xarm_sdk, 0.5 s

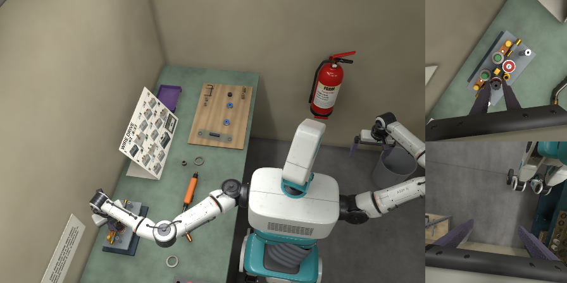R 382 -336 219, 0 0 -100, 0 100 0, 128. L -90 749 123, 0 0 -100, 71 -70 0, 33. Base. Camera -570 110 1600, 55 16 -82, 18 -98 -7
right.set_servo_cartesian([381.6, -335.9, 219.0, 180.0, 0.0, 180.0])
right.set_gripper_position(850)
left.set_servo_cartesian([-90.1, 749.5, 122.6, -180.0, 0.0, 45.4])
left.set_gripper_position(217)
base.move(0.0, 0.0, 0.0)

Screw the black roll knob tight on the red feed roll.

left.set_servo_cartesian([-90.1, 749.3, 122.4, -179.9, 0.0, 38.4])
left.set_gripper_position(0)
